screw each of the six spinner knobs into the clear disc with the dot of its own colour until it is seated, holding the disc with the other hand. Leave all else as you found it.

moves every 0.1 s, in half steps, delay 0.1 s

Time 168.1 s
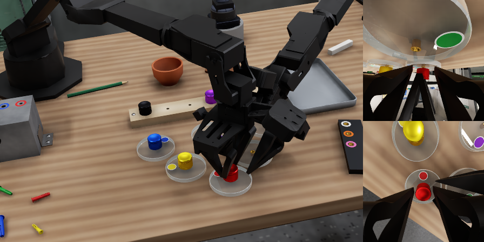C535 R509630396500600502541498591032 L516632398447558438579509440036

R506472495495400494500
hold
hold
hold
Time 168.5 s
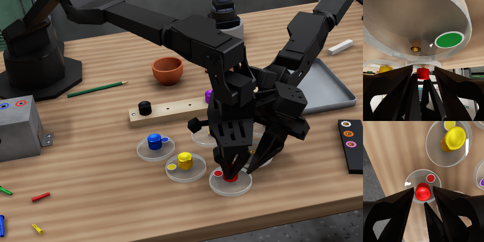C535 R509630396500600502490498599031 L516632398447558438579509440036

R508472494496544495468
R508470494496592495500
R508470494496630495500
R508470494496642495500
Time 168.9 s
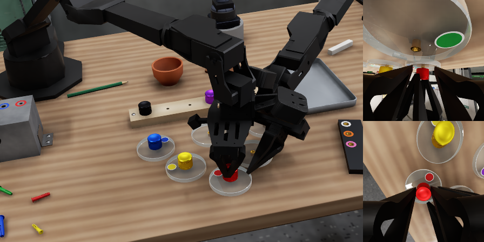C535 R509630396500600502528498596024 L515632398447558438579509440036

R508470494496644495500
R508470494497644497500
R506470495497644497500
R505470493497646497500
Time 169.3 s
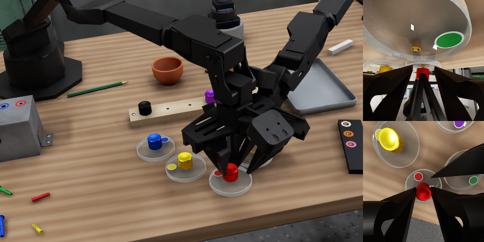C535 R509630396500600502590499544023 L515632398447558438579509440036

R506470492497646497500
R506470492497646497500
R506470492497646497500
R506472492496644498500
